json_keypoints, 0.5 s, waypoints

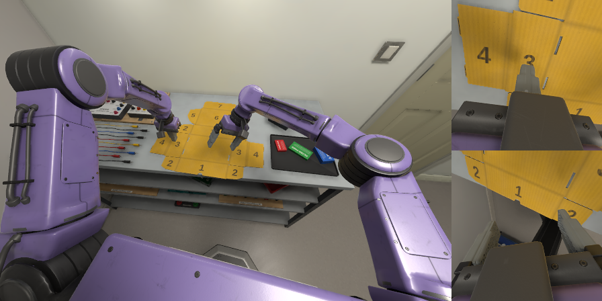R 504 117 986, -27 40 -87, 40 -78 -48, 94. L 564 368 902, 7 0 -100, 6 -100 0, 0. Base. Head 13 53. Camera 123 17 1474, 59 13 -80, 22 -98 0
{"right": {"points": [536.6, 68.1, 1091.4, 481.8, 161.1, 1013.9, 527.0, 72.0, 959.0]}, "left": {"points": [555.2, 368.1, 1021.7, 564.3, 358.3, 902.0, 563.1, 378.3, 902.0]}, "base": [0.0, 0.0, 0.000], "head": [0.219, 0.925]}

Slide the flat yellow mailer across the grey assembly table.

{"right": {"points": [573.8, 47.4, 1080.9, 578.8, 104.8, 961.3, 584.9, -9.0, 961.2]}, "left": {"points": [555.2, 367.8, 1021.6, 564.3, 358.1, 901.9, 563.1, 378.1, 901.9]}, "base": [-0.1, 0.0, 0.000], "head": [0.217, 0.923]}
